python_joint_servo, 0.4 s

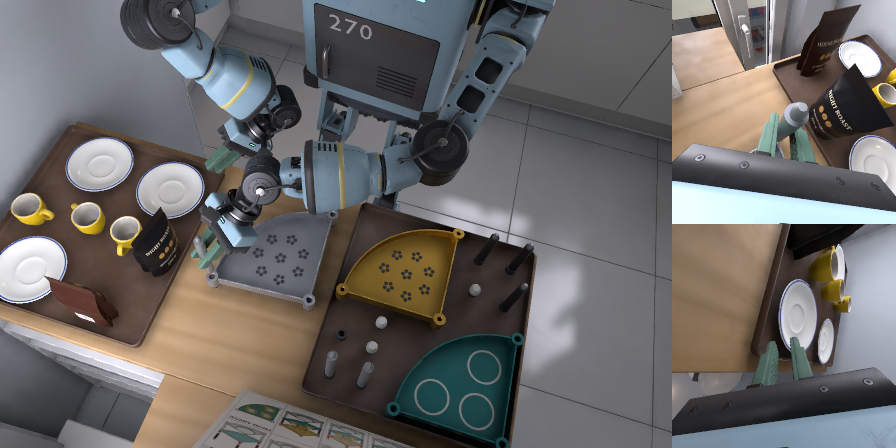R joints 106 14 -147 128 47 -95 81, 358 -255 926, 57 -56 -60, 43 -42 80, 18. L joints 81 -4 -87 62 45 -50 43, 596 -148 997, 59 -39 -71, -56 -83 -1, 17. Torso joints 520. Base. Camera 912 201 1931, -46 -13 -88, -37 93 5
right.servo_j([1.843, 0.251, -2.560, 2.228, 0.826, -1.665, 1.421])
right.gripper.move(0.018)
left.servo_j([1.421, -0.068, -1.527, 1.074, 0.790, -0.867, 0.755])
left.gripper.move(0.017)
torso.move(0.520)
base.move(0.000, 0.000, 0.000)

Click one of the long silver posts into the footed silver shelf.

left.servo_j([1.416, -0.072, -1.530, 1.053, 0.793, -0.860, 0.740])
left.gripper.move(0.000)
